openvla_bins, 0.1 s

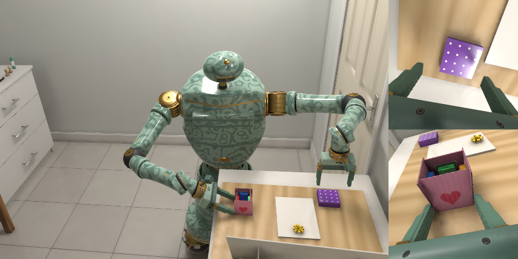R 141 282 1396, 91 41 12, -13 52 -84, 68. L 518 195 1379, 7 85 52, -99 -2 15, 99. Base. Camera 1005, -5 -85 -52

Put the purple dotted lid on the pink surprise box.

128 128 128 128 128 128 145 126 137 131 128 129 129 229 128 128 128
